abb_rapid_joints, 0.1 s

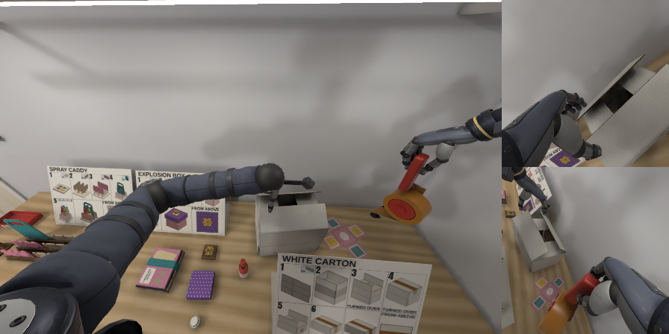R joints 95 51 -75 67 103 -82 -33, 623 -337 1258, -6 -6 -100, 64 77 -9, 15, tips 15 32 124, 17 63 126, 4 62 125, -12 52 120, -27 57 109. L joints 66 26 -71 109 34 -99 79, 542 62 1091, -1 0 -100, -99 -16 1, 80, tips 15 0 124, 21 -94 126, 4 -94 125, -12 -95 121, -28 -95 107. Torso joints 841. Base. Camera 134 23 1564, 75 21 -63, 27 -96 0
T_ROB_R: MoveAbsJ [94.6,51.4,-74.7,66.7,103.4,-82.1,-33.4], vmax, fine, tool0;
T_ROB_R: g_MoveTo 15.4;
T_ROB_R: Set_thumb [14.9,31.7,124.0];
T_ROB_R: Set_index [17.1,62.7,125.5];
T_ROB_R: Set_middle [3.8,61.6,125.3];
T_ROB_R: Set_ring [-12.3,52.5,119.8];
T_ROB_R: Set_little [-27.1,57.1,108.6];
T_ROB_L: MoveAbsJ [65.5,25.8,-71.4,108.8,34.0,-98.7,79.2], vmax, fine, tool0;
T_ROB_L: g_MoveTo 79.5;
T_ROB_L: Set_thumb [14.8,0.2,124.3];
T_ROB_L: Set_index [21.1,-94.2,125.5];
T_ROB_L: Set_middle [4.4,-94.4,125.1];
T_ROB_L: Set_ring [-12.0,-94.9,121.3];
T_ROB_L: Set_little [-27.6,-94.7,107.2];
Set_torso [841.1];
Set_base [0.0,0.0,0.0];

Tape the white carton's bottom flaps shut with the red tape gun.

T_ROB_R: MoveAbsJ [95.1,50.4,-74.4,66.3,104.1,-83.7,-36.0], vmax, fine, tool0;
T_ROB_R: g_MoveTo 0.1;
T_ROB_R: Set_thumb [14.9,65.7,108.1];
T_ROB_R: Set_index [19.6,38.9,115.6];
T_ROB_R: Set_middle [4.5,50.9,121.0];
T_ROB_R: Set_ring [-12.3,51.2,119.8];
T_ROB_L: MoveAbsJ [65.4,25.8,-71.5,109.0,33.8,-98.7,79.4], vmax, fine, tool0;
T_ROB_L: g_MoveTo 79.7;
T_ROB_L: Set_thumb [14.8,0.5,124.2];
T_ROB_L: Set_index [21.0,-93.7,125.4];
T_ROB_L: Set_middle [4.3,-94.4,125.0];
T_ROB_L: Set_ring [-12.1,-94.7,121.3];
T_ROB_L: Set_little [-27.9,-95.9,107.0];
Set_torso [842.7];
